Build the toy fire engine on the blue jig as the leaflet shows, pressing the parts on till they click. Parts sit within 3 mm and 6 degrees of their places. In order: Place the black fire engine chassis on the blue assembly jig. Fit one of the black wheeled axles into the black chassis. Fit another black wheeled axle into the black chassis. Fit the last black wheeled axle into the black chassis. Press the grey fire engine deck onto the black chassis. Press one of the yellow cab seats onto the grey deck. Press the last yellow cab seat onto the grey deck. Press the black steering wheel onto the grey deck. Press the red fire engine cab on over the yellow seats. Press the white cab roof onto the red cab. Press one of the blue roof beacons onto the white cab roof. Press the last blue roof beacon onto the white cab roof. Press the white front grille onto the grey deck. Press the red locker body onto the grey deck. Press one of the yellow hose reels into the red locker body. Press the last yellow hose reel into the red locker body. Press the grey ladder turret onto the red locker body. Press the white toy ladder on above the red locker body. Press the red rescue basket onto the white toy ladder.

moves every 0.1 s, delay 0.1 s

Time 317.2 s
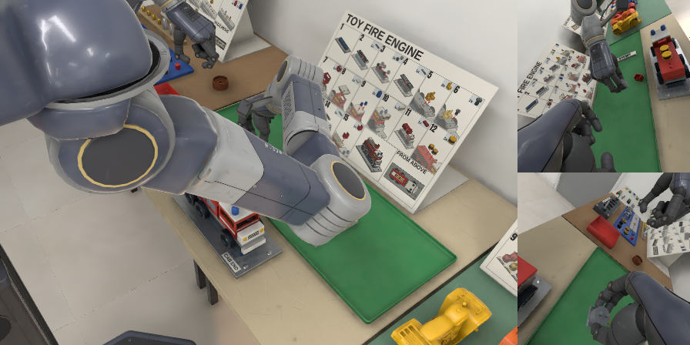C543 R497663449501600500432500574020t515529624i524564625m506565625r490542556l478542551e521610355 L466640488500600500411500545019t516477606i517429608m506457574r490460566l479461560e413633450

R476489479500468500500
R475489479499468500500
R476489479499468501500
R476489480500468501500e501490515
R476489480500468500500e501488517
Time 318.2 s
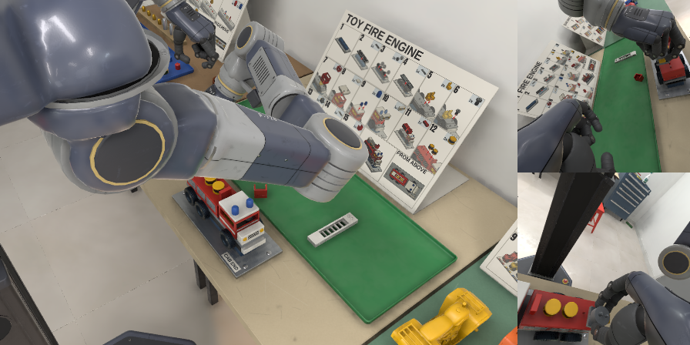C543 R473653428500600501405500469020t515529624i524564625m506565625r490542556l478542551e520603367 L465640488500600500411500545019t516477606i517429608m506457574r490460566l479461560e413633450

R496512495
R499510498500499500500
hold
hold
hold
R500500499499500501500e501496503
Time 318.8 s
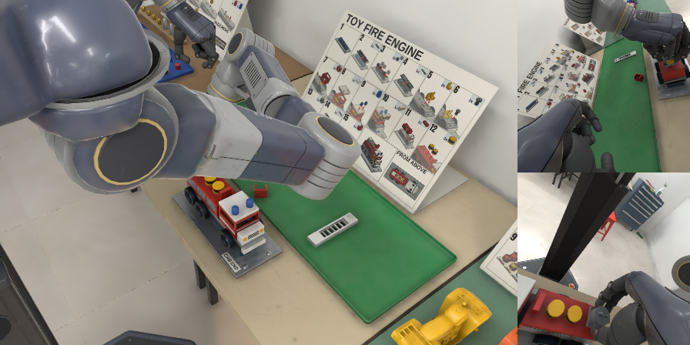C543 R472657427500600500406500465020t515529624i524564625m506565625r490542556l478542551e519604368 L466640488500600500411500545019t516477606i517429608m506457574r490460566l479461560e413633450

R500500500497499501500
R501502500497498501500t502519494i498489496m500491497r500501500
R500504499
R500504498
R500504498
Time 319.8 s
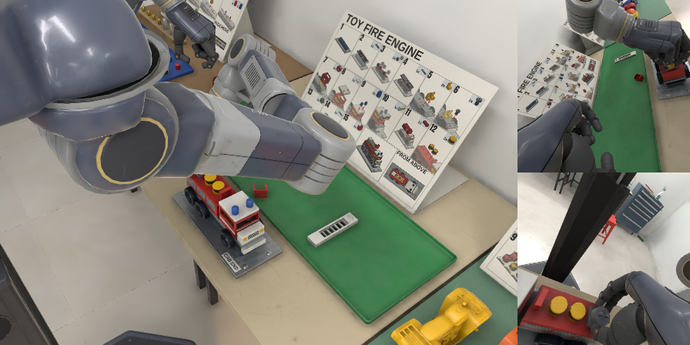C543 R472660427499600497407498463020t515529624i524564625m506565625r490543556l478542551e518604370 L466640488500600500411500545019t516477606i517429608m506457574r490460566l479461560e413633450

R500504498
R500505499
R500506499
R500499499
hold
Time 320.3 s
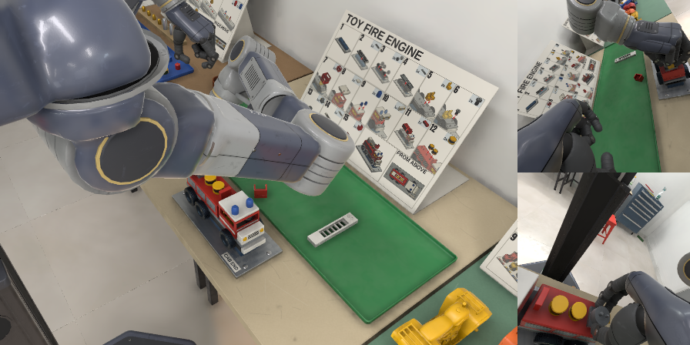C543 R472661427498600497407498463020t515529624i524564625m506564625r490543556l478542551e517604370 L465640488500600500411500545019t516477606i517429608m506457574r490460566l479461560e413633450

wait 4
R500501498t501514496i498492498m500493498
Rt500505499i499497499m500498499
Rt500499500i500501500m500501500
Rt500498500i500502500m500502500
Rt500497500i500503500m500503500
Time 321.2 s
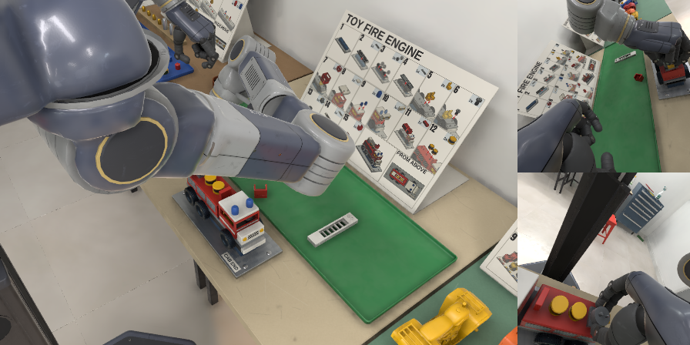C543 R472661427499600497407498463023t515528624i524565625m506566625r490543556l478542551e518604370 L465640488500600500411500545019t516477606i517429608m506457574r490460566l479461560e413633450

R500501499t500496500i500504500m500505500
Rt500495500i500506500m500507501r500498503l500498504
Ri500504500m500508501r500498506l500499503
R499499498m500508501r500499504l501498506
R499492498i500501500m500507501r500500502l500499503
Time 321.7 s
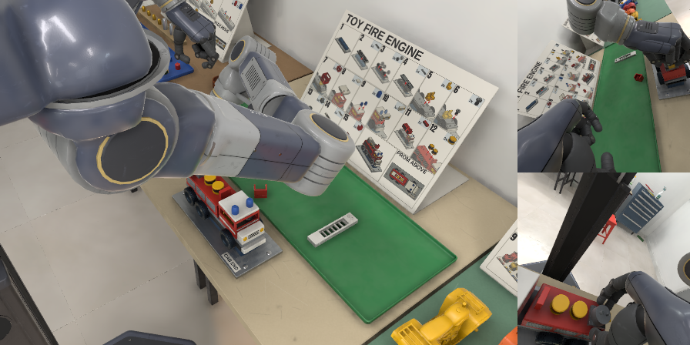C543 R472661427499600497407498463034t515522624i524571625m506571625r490541560l478541554e517604370 L466640488500600500411500545019t516477606i517429608m506457574r490460566l479461560e413633450

R500482498500501500500m500501500r500500502l500500503
R507472496500505500500m500498500l500500502
R517469493500510500500t500498500i500502500m500498500r500500502
R534484487500519500500r500500502e519498466
R548505481500528500500r500500502l500500501
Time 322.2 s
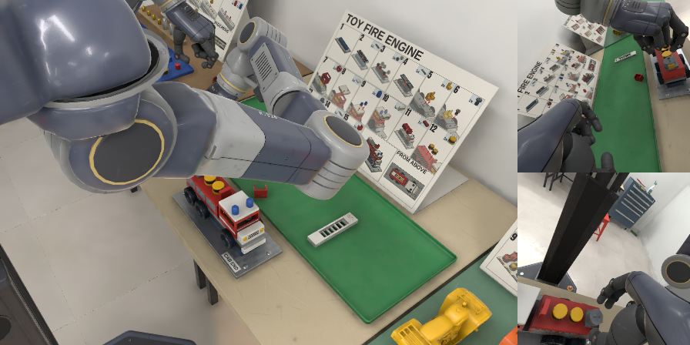C543 R480650425499600497402498479038t515521624i524573625m506574625r490541563l478540558e524602362 L465640488500600499411500545019t516477606i517429608m506457574r490460566l479461560e413633450

R555517479501532500500r500500502
R556520479501533499500
R555521479500533499500r500499501l501500501e498513449
R555521479500533499500r500499501e494510454
R555521480500533498500l501499501e490510460
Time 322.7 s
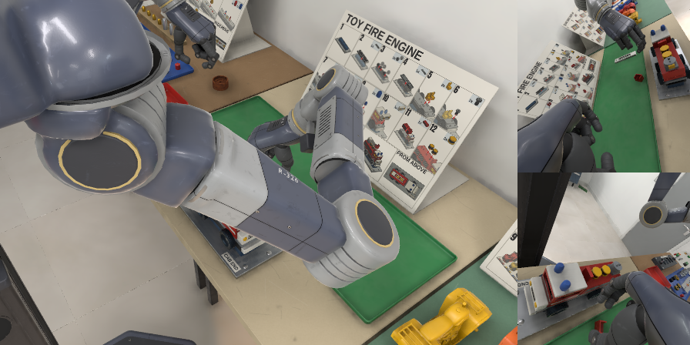C543 R508659415498600499406498534039t515520624i524574625m506574625r490541565l479540559e525609337 L466640488500600500411500545019t516477606i517429608m506457574r490460566l479461560e413633450

R554521480500532498500e488510467
R550519481500529499500e489509475
R544517484500526499500e490507482
R531516489500519499500e492505490
R517516493500510499500e495504496
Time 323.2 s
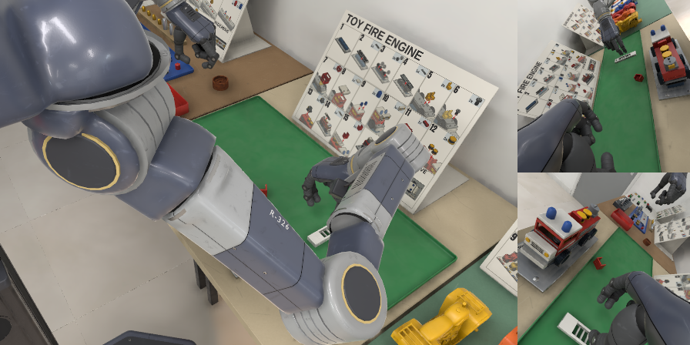C543 R536671405499600500440500580039t515520624i524574625m506574625r490540566l479539560e519615319 L466640488500600500411500545019t516477606i517429608m506457574r490460566l479461560e413633450

R506511497500504499500
hold
hold
hold
hold
R499507499
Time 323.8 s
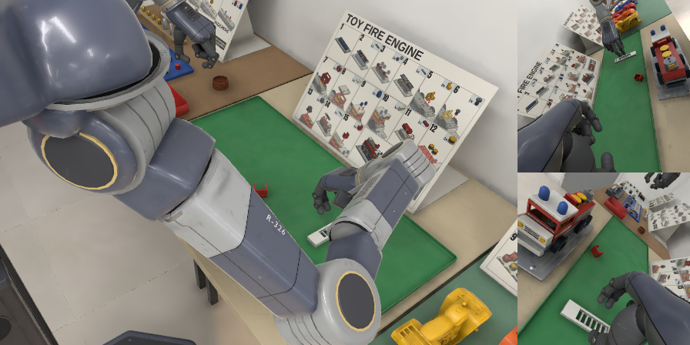C543 R538674404500600500443500582039t515520624i524574625m506574625r490540566l479539560e518616319 L466640488500600500411500545019t516477606i517429608m506457574r490460566l479461560e413633450

R499514499
R498517499
R499516500t500504500i500496500m500496500
R499513500i500495500m500495500
R499509499t500504500
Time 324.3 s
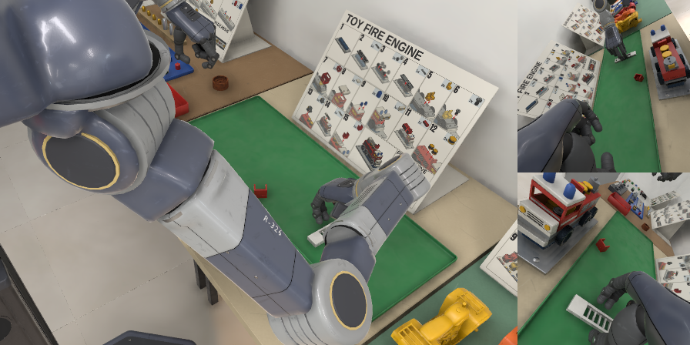C543 R538682404500600500443500582033t515523624i524571625m506571625r490540566l479539560e516618321 L466640488500600500411500545019t516477606i517429608m506457574r490460566l479461560e413633450

R499504499i500499500m500499500
R499501499t501509498i499497499m500497499r500501498l500500498
Rt500504500i500496500m500495500r499500500l500501500
Rm500496500l500501500
Rt500497501i500502501m500501501r500500501l500500501
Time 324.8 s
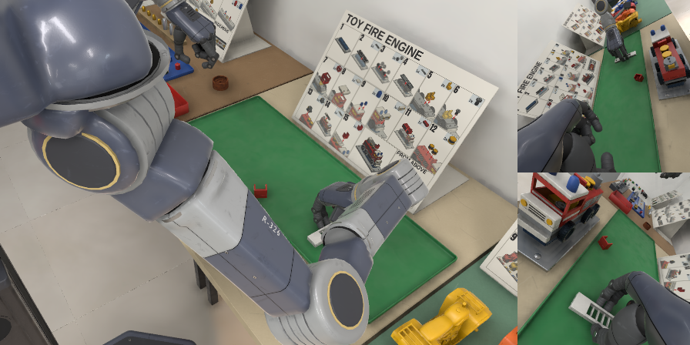C543 R538683404500600500443500582024t515527624i524566625m506566625r490540566l479540559e516618321 L466640488500600500411500545019t516477606i517429608m506457574r490460566l479461560e413633450

Rt500506499i500500499m500499499r500500499l500500499
Rt501514496i499496498m500495497r500500497l500500497
Rt502518495i499492498m500492497l501500497
R499500500m500492497r500500497
Rt501516495i499491498m500491497r500500497l501501498
Rm499490497l501500498
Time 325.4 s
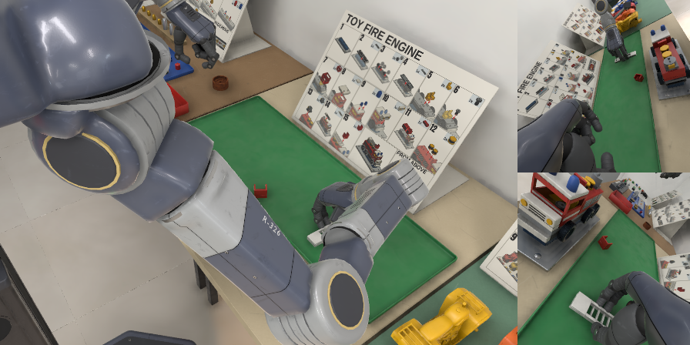C543 R538683404500600500443500582021t516530624i523566625m506566624r490540562l479539557e516618321 L466640488500600500411500545019t516477606i517429608m506457574r490460566l479461560e413633450

Ri499491498r500500497l500500498
Rt501517495r500501497l500500498
R499498499
R499490499r500501497l500501498
R499478500500501499500
R494466501500505499500e504493489
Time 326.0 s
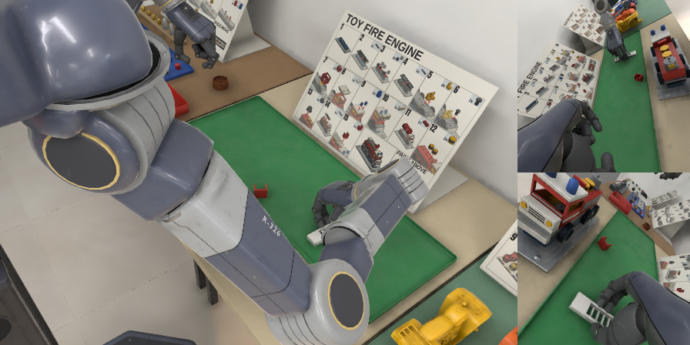C543 R538681404500600500443500582021t516530624i523566625m506565625r490541558l478541553e516618320 L466640488500600500411500545019t516477606i517429608m506457574r490460566l479461560e413633450

R486460502500510500500r500501499l500501499e500494484
R473465505500519500500
R460474509500528500500
R453480511500533500500r500502499
R452483511500534501500
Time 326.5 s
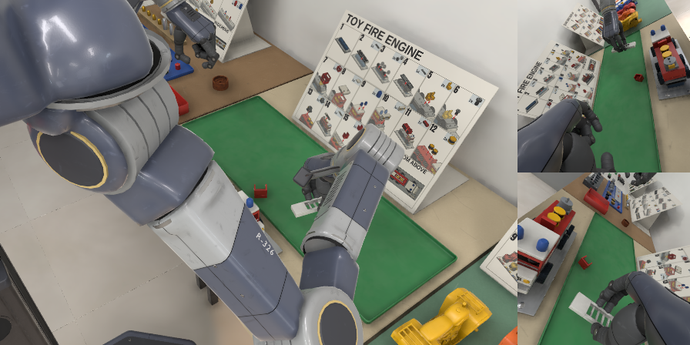C543 R524664407501600499475501597021t515530624i523566625m506565625r490542556l478542551e507622310 L466640488500600500411500545019t516477606i517429608m506457574r490460566l479461560e413633450

R453484512500533501500
R454485512500533500500
R455485511500534500500
R456485511500534500500
R462487509500529500500
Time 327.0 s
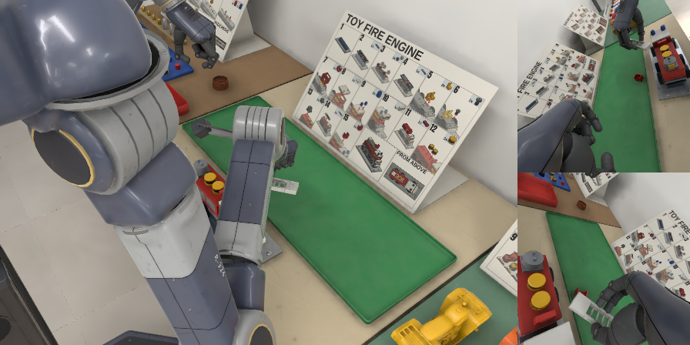C543 R499655414499600500537500593021t515530624i523566625m506565625r490543556l478542551e483636320 L466640488500600500411500545019t516477606i517429608m506457574r490460566l479461560e413633450

R469490507500523499500e444514531
R472494504499520499500e425508529
R470495503498521500500e419498527
R468495504498522500500
R477500505500517500500
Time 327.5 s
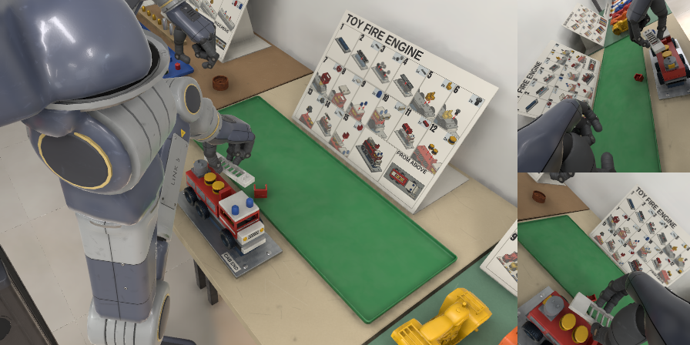C543 R482650418499600500574501568021t516530624i523566625m506565625r490543556l478542551e447638335 L466640488500600500411500545019t516477606i517429608m506457574r490460566l479461560e413633450

R488511502500508499500
R497512500
R501505498500501500500
R500501498t500517495m500492497
hold
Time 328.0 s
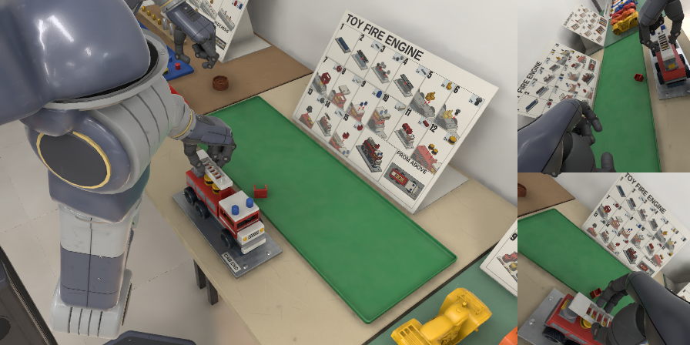C543 R477653419500600500582500558021t515530624i523566625m506565625r490543556l478542551e445637334 L466640488500600500411500545019t516477606i517429608m506457574r490460566l479461560e413633450

hold
hold
R500500500501498500500
R500501500501497500500
R500503499501498500500
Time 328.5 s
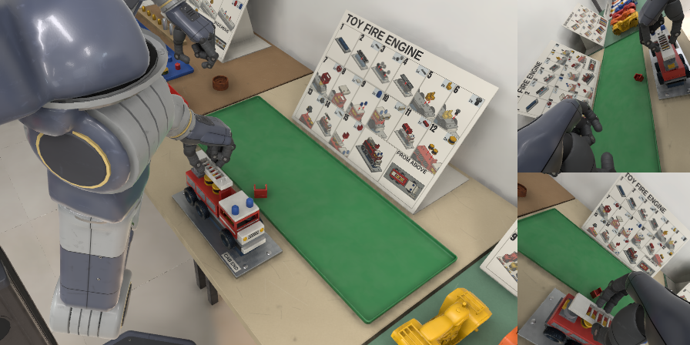C543 R477653420500600501580500559021t515530624i523566625m506565625r490543556l478542551e447638334 L465640488500600500411500545019t516477606i517429608m506457574r490460566l479461560e413633450

R499505499
R499506499
R500505499
hold
hold
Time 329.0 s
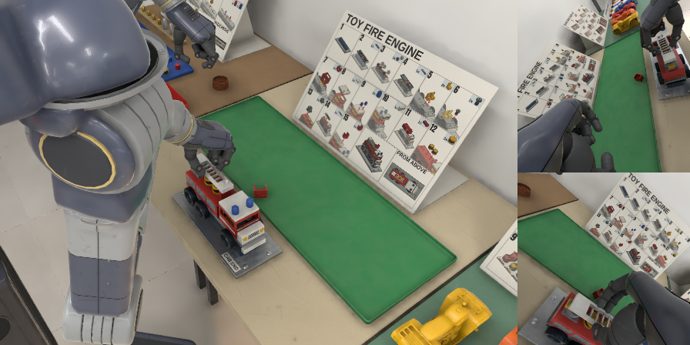C543 R477656420500600501580500560021t515530624i523566625m506565625r490543556l478542551e450638332 L465640488500600500411500545019t516477606i517429608m506457574r490460566l479461560e413633450

hold
R499500498
R499501498500501499500
R499502498
R499503498
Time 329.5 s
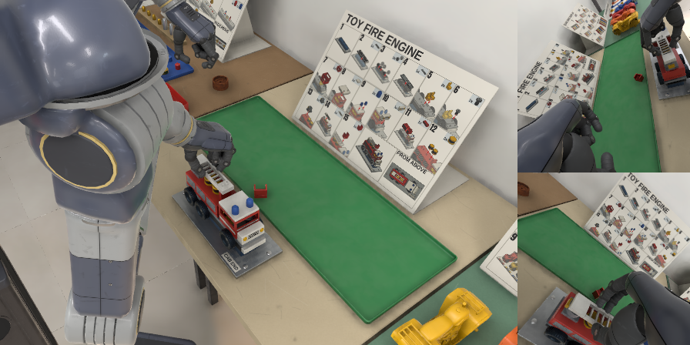C543 R477656420501600501580499559021t515530624i523566625m506565625r490543556l478542551e450638332 L466640488500600500411500545019t516477606i517429608m506457574r490460566l479461560e413633450

R499503499
R499504499
R500505499
R500507498
R499507498
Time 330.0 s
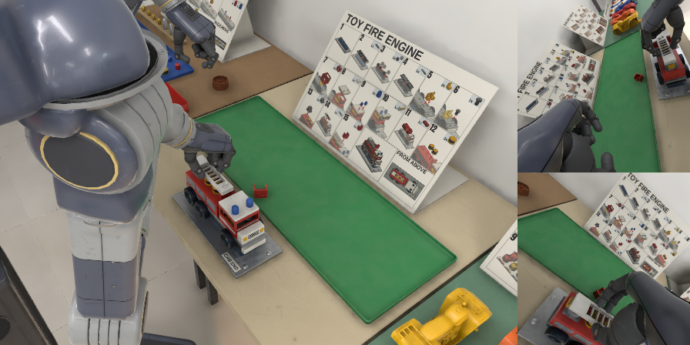C543 R477657420501600502580498560021t515530624i523565625m506565624r490543556l478542551e453639331 L465640488500600500411500545019t516477606i517429608m506457574r490460566l479461560e413633450

R500499499
hold
hold
hold
hold
hold
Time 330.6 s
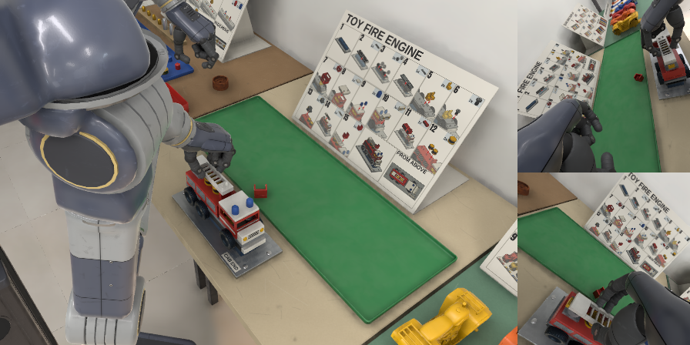C543 R477657420501600501580499560021t515530624i523566625m506565625r490543556l478542551e451638331 L466640488500600500411500545019t516477606i517429608m506457574r490460566l479461560e413633450

R499500498t501509498i500496499m500496499
R499499498t500501500i500500501m500499500
Rt500498500i500501500m500501500
Rt500497500i500502500m500503500
Rt500496500i500504500m500504500
Rt500495500i500505500m500505500r500499502l500499501
